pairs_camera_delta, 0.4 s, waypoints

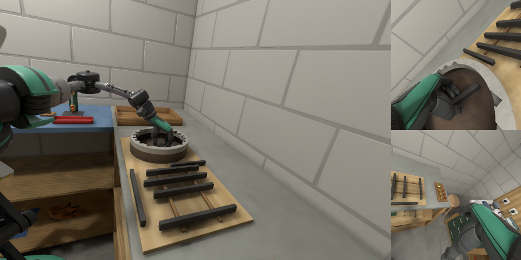R -279 -68 205, -15 93 33, 94 24 -24, 96, tips 15 -12 123, 21 106 124, 4 106 125, -13 107 122, -28 104 102. L -146 71 806, -15 93 33, -97 -7 -23, 20, tips 15 -29 124, 21 -65 125, 4 -64 125, -12 -65 121, -28 -67 109. Camera 1239, 15 -93 -33

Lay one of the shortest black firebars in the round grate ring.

R: position x=+0 y=+0 z=+0 rotation rx=-0.1 ry=+0.5 rz=+0.2 | L: position x=+0 y=+0 z=+0 rotation rx=+0.0 ry=+0.4 rz=+0.1 grip=-9 thumb thumb_x=+0 thumb_y=-5 thumb_z=+0 index index_x=+0 index_y=+5 index_z=+0 middle middle_x=+0 middle_y=+4 middle_z=+0 ring ring_x=+0 ring_y=+5 ring_z=+0 little little_x=+0 little_y=+5 little_z=+0
